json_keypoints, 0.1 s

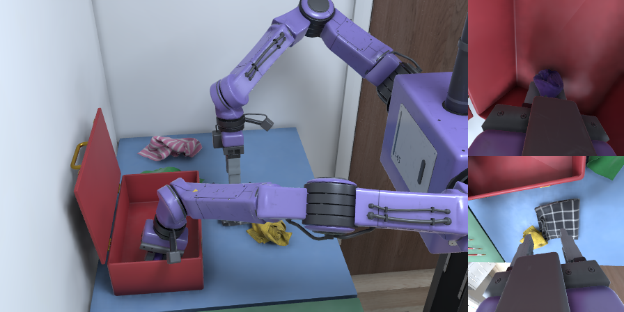R 500 -160 131, -1 17 -99, 3 -98 -17, 56. L 699 40 25, 34 -1 -94, -94 2 -34, 23. Base. Camera 560 856 890, -5 -82 -57, -100 7 -2
{"right": {"points": [501.5, -180.6, 249.2, 498.9, -122.9, 137.4, 501.4, -197.5, 124.5]}, "left": {"points": [658.2, 41.0, 137.6, 678.8, 40.5, 17.4, 719.4, 39.6, 32.2]}, "base": [0.0, 0.0, 0.000]}

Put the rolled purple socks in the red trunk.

{"right": {"points": [502.0, -180.6, 249.2, 499.3, -122.9, 137.4, 501.8, -197.5, 124.5]}, "left": {"points": [658.7, 40.9, 136.7, 680.5, 40.3, 16.9, 719.8, 39.4, 31.3]}, "base": [-0.1, 0.0, 0.000]}
